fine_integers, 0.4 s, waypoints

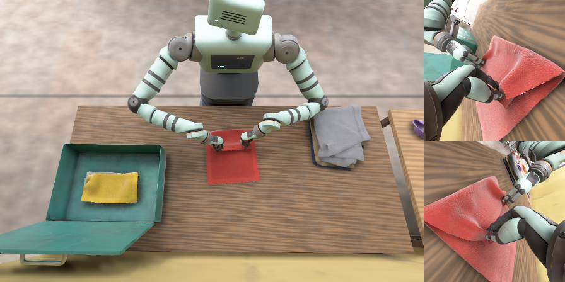R 459 -66 37, 22 1 -98, -6 100 0, 0, tips 12 32 105, 18 43 106, 2 42 106. L 444 80 37, 32 2 -95, -6 100 0, 0, tips 13 -33 104, 18 -47 107, 4 -32 101. Base. Camera 808 -77 1135, -33 -1 -94, -1 100 -1
45934,-6571,3733,-941,29172,73,0,1182,3166,10492,1766,4323,10554,226,4216,10568,44372,7998,3743,-766,28093,183,0,1259,-3321,10440,1826,-4668,10676,422,-3174,10105,0,0,0

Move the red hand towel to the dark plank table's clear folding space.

45932,-6570,3711,-941,29174,72,0,1734,6678,8519,1568,2046,9268,429,2993,9829,44378,8020,3743,-764,28093,202,3824,471,-46,10466,1760,-5953,10734,367,-4931,10536,-3,-8,1
